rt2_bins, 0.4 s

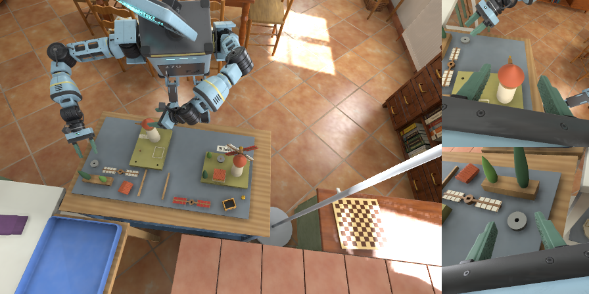R 566 -499 854, 79 21 -58, 26 -97 0, 60. L 505 -129 1039, -34 -80 -50, -92 40 0, 74. Base. Camera 1094 73 1862, -44 9 -89, 12 99 4

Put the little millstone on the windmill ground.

0 135 131 117 128 128 128 117 128 128 128 128 128 128 83 128 128 128
